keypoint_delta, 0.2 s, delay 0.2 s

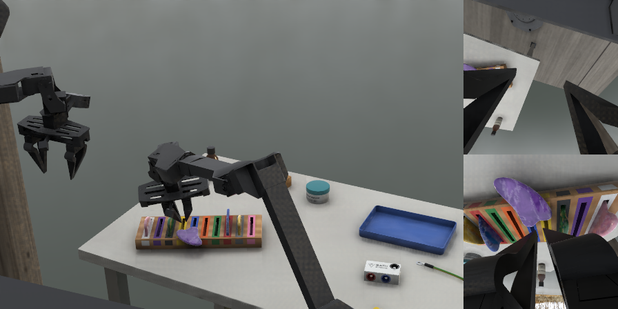R -150 872 1473, 11 91 39, -99 14 -5, 9. L -392 719 1422, -3 100 6, -91 -5 40, 66. Camera 941, -2 44 90, 100 5 0

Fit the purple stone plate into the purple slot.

R483499486535483512522499503 L500500500500500500500500500
